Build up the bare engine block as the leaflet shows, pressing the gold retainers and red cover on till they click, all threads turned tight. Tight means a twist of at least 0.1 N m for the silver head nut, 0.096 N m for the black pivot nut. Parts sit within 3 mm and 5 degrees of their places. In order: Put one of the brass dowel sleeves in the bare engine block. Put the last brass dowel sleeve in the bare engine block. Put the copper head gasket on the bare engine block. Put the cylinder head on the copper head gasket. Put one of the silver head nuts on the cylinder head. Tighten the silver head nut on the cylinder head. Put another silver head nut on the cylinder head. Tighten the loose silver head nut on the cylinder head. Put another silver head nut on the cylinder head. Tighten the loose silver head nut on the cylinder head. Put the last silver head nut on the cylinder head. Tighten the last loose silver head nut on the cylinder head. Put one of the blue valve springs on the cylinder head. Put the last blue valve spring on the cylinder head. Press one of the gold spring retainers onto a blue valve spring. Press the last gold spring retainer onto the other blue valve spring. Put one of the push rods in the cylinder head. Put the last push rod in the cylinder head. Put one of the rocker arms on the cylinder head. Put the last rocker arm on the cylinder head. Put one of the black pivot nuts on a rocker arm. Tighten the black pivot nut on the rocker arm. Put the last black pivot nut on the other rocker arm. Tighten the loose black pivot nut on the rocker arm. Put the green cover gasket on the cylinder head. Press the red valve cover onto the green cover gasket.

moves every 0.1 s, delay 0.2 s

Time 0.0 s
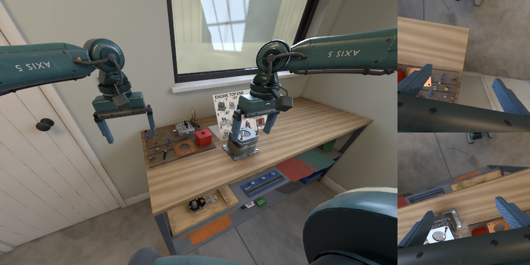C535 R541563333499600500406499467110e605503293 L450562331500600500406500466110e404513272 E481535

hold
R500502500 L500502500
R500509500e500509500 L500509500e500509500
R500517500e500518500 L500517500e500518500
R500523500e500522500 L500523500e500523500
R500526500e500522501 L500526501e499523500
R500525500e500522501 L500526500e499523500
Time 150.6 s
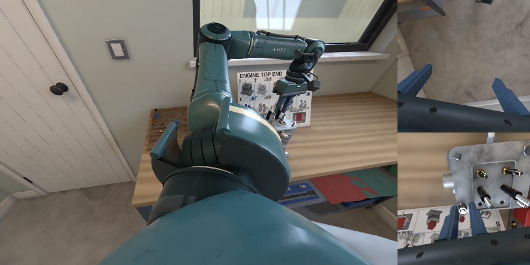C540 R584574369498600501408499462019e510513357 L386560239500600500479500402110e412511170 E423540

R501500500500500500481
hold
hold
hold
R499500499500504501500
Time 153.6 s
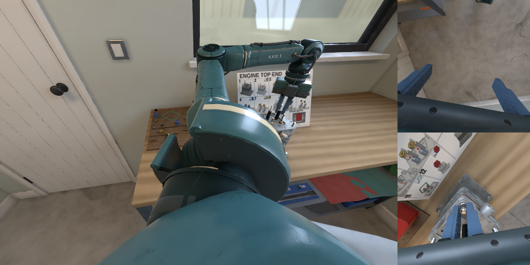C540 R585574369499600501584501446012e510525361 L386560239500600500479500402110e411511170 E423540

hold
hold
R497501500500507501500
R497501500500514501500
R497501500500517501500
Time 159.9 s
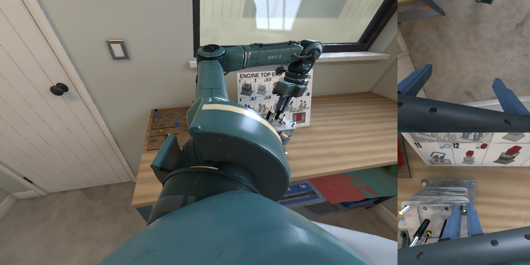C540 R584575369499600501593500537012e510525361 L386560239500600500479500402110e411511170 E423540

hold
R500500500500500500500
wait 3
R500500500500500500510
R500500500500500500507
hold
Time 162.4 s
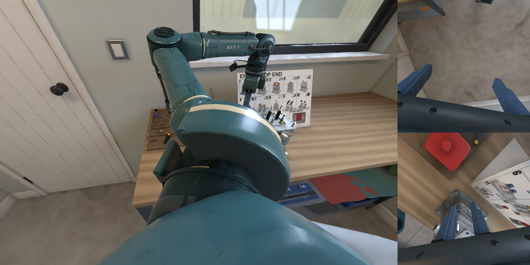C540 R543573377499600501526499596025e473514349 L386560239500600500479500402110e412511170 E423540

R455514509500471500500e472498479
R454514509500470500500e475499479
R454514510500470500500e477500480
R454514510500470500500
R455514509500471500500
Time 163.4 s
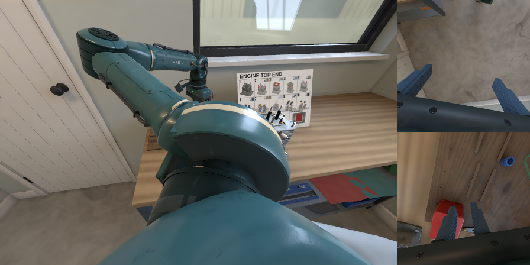C540 R495588386499600500427499569025e449515328 L386561239500600500479500402110e412512170 E423540

R454514509500471501500e492506491
R454514509500470500500e493507493
R455513509500471500500
R454513509501471500500
R455514509501471500500
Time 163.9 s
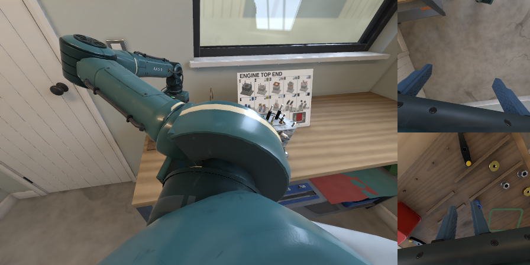C540 R469595391499600499402499518025e444519323 L386560239500600500479500402110e412511170 E423540

R455514509500471501500
R459513508500473501500e500510506
R464511507500476500500e501509506
R471508506500482500500
R479506504500487501500
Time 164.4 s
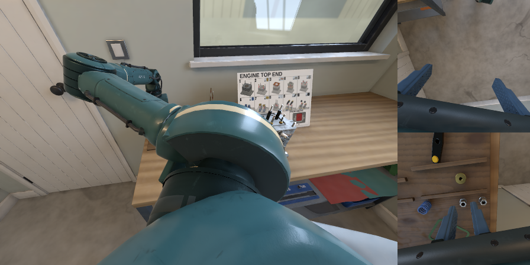C540 R445603396498600499406498465025e443526324 L386560239500600500479500402110e412511170 E423540

R490503502500493501500
hold
hold
R501504498
R501509495500501500500
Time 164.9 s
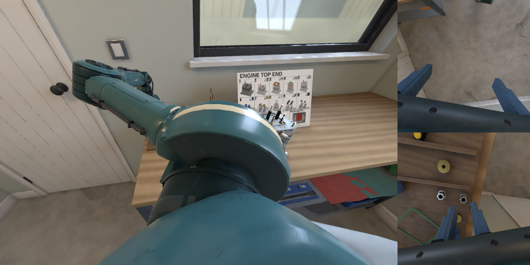C540 R438605397498600499413498450025e443528325 L386560239500600500479500402110e412511170 E423540

R501512496
R501512498
R501510499
R500507500
R500504500
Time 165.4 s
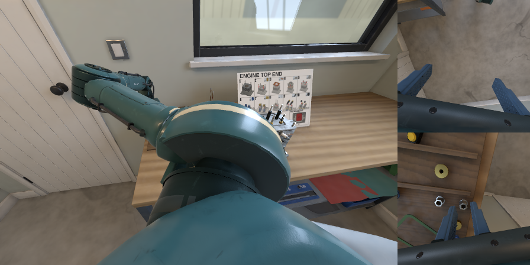C540 R439610395498600499413498451025e442530325 L386560239500600500479500402110e412511170 E423540

hold
hold
R500500500500500500475
hold
hold
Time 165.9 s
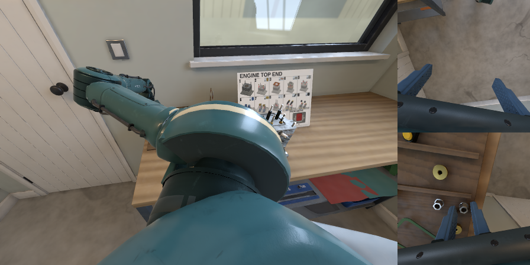C540 R439611395498600499413498451025e442531325 L386560239500600500479500402110e412511170 E423540

hold
hold
hold
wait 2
R500489500
R503478499
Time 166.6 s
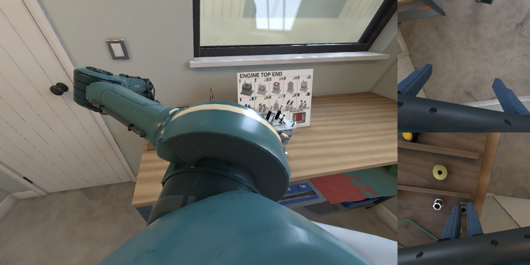C540 R439611395498600499413498451012e442531325 L386560239500600500479500402110e412511170 E423540

R512471496e501477493
R524469492500501500500e502471491
R536473488
R545479485500501499500
R549482485
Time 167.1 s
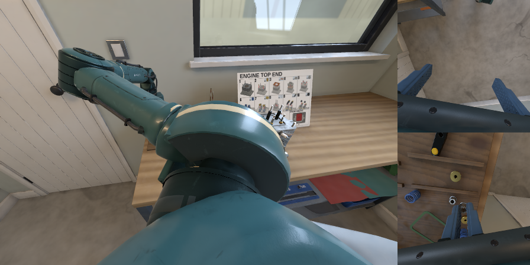C540 R451596391497600500412498452012e443519321 L386560239500600500479500402110e412511170 E423540

R548483485500501499500e507479497
R548483485e509478499
R549482484499501499500e510480500
R549482484e512481502
R549483484500501500500
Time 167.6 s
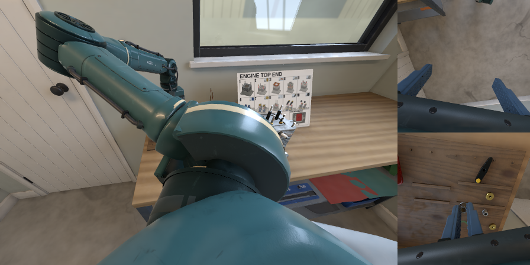C540 R475588384498600500412498453012e447508318 L386560239500600500479500402110e412511170 E423540

R548483484500501500500
R548483484500501499500
R549482485500501499500
R548482485e520483509
R547480485499502500500e522483510
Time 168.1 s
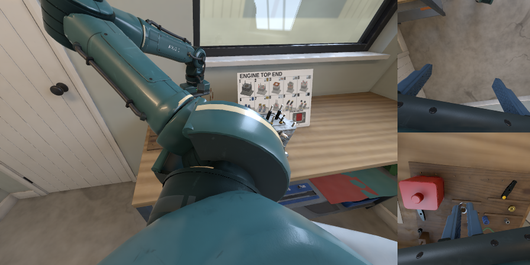C540 R502578375498600501411499454012e455498321 L386560239500600500479500402110e412511170 E423540

R547478485e522485510
R545476485500501499500e522486508
R545475485e523486507
R545474485500501499500e525487507
R545474485e527487507
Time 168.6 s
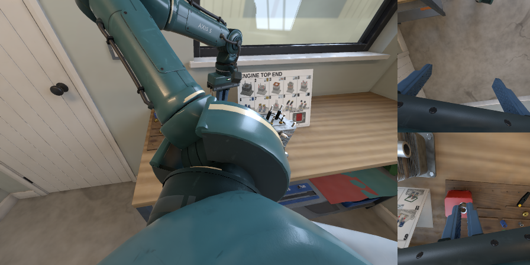C540 R527565367498600501410499456012e467489326 L386560239500600500479500402110e412511170 E423540

R544476485500501499500
R546480485
R548488485500501500500
R550496484500502500500e536502520
R551504484e535512527
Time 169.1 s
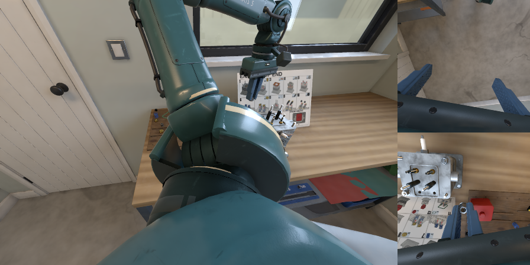C540 R552554359499600502410499457012e485483331 L386560239500600500479500402110e412511170 E423540

R549509484e535520531
R549511484500501499500e538527533
R548512485e540532531
R539516488e535534526
R527521492e526533521
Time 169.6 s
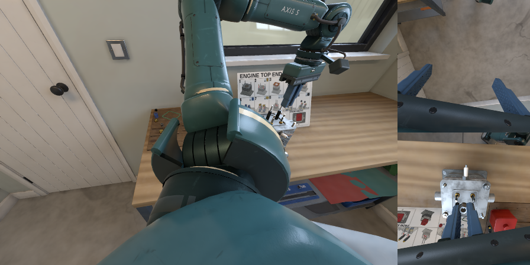C540 R582559349499600502409500459012e506495347 L386560239500600500479500402110e411511170 E423540

R514523496500501499500e514528516
R505521499e505523512
R500512500e501514507
Re500504502
hold
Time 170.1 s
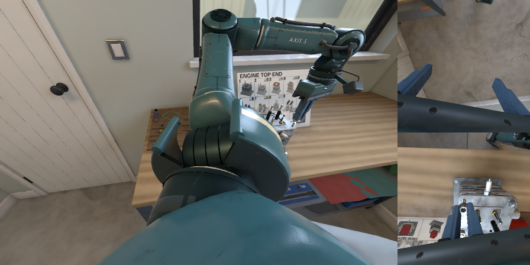C540 R588568348500600502408501460012e513508355 L386560239500600500479500402110e412511169 E423540

hold
R500502501
R500504502e502505502
R500504502499500501500e501509504
R500505502e501507503
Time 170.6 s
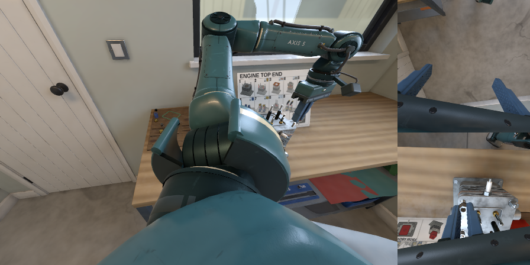C540 R588569348500600502408500460012e513509356 L386560239500600500479500402110e412511170 E423540

R500506501e500505502
R500505500e500505502
R500505500e500505502
R500506500
R500506500
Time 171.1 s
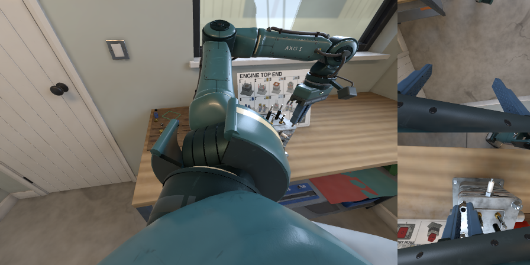C540 R588572349499600501408499460012e514512357 L386560239500600500479500402110e412511170 E423540

R500505500
R499506499
R499506500
R500500500
hold
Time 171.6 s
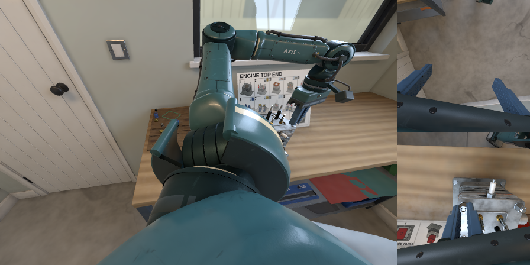C540 R588573349500600501408500460012e514513357 L386560240500600500479500402110e412511170 E423540

hold
hold
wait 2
R499500500500500500510
R499500500500500500507
hold
